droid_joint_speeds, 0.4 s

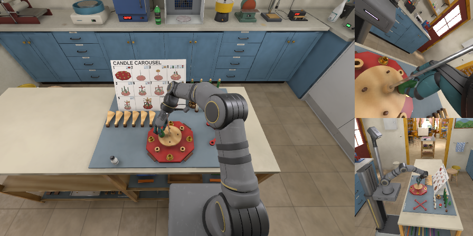R joints -6 48 21 79 23 77 -129, 418 238 110, -4 9 -100, -79 61 9, 17, tips 12 22 104, 20 51 105, 5 52 106. Torso joints 576. Base. Head 0 52. Camera 15 159 722, 62 0 -78, 0 -100 0

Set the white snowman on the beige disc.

[0.00, 0.00, 0.00, 0.00, 0.00, 0.00, 0.00, 0.65, 0.002, -0.002, 0.000, 0.000, 0.011, 0.000, 0.000, 0.008, 0.000, 0.000, 0.000, 0.000, 0.000, 0.00, 0.00]
